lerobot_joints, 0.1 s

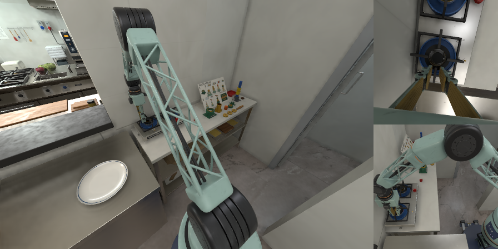R joints 20 48 83 0 48 84, 873 -310 127, 0 0 -100, -97 25 -1, 26. Torso joints 177. Base. Camera 33 142 758, 48 -62 -62, -79 -62 0
{"j1.pos": 20.2, "j2.pos": 48.3, "j3.pos": 83.3, "j4.pos": 0.0, "j5.pos": 48.1, "j6.pos": 84.0, "grip.pos": 15, "t1.pos": 176.6, "forward.pos": 0.0, "left.pos": 0.0, "turn_left.pos": 0.0}

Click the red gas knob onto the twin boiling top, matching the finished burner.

{"j1.pos": 20.4, "j2.pos": 47.2, "j3.pos": 82.8, "j4.pos": 0.0, "j5.pos": 49.7, "j6.pos": 84.1, "grip.pos": 15, "t1.pos": 176.7, "forward.pos": 0.1, "left.pos": 0.2, "turn_left.pos": 0.0}
